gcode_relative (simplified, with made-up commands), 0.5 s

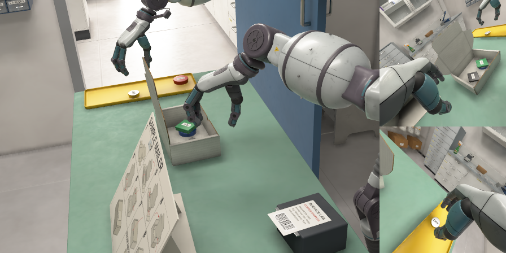R 717 -611 979, 0 2 -100, 99 14 0, 63, tips 22 16 153, 30 100 155, 5 100 155. L 644 -29 1037, 8 -5 -100, -86 50 -9, 68, tips 21 -14 153, 30 -102 155, 6 -103 154. Base. Camera 1037 1036 1675, -25 -83 -50, -94 34 -9

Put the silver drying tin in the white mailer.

T1 G91 G1 X20.7 Y-28.7 Z-6.8 A0.0 B0.4 C-1.7 S63.4
T2 G91 G1 X0.0 Y0.0 Z0.0 A0.0 B0.0 C0.0 S68.0
